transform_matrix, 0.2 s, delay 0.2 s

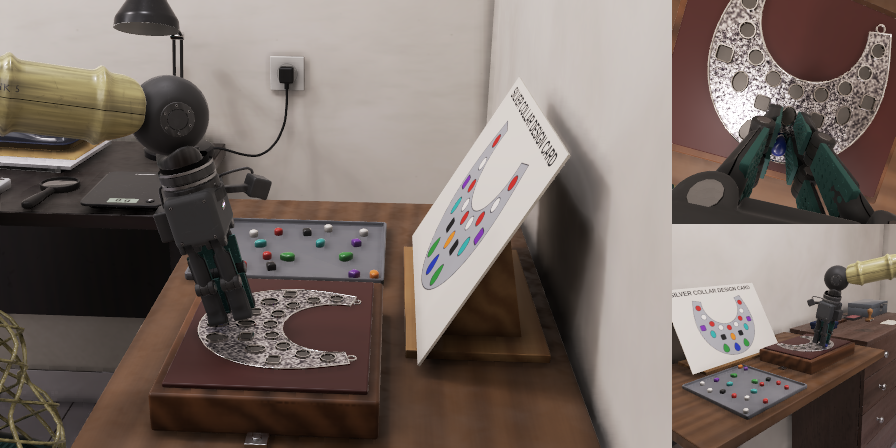R 785 -380 921, 25 4 -97, 19 -98 0, 16. Base. Camera 1123 -1292 1380, -21 91 -35, 97 23 1
matrix: 0.950 0.193 0.248 0.785 0.188 -0.981 0.045 -0.380 0.252 0.004 -0.968 0.921; gripper: 0.016
base: 0.000 0.000 0.000

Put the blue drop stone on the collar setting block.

matrix: 0.950 0.192 0.246 0.784 0.187 -0.981 0.045 -0.380 0.250 0.004 -0.968 0.920; gripper: 0.026
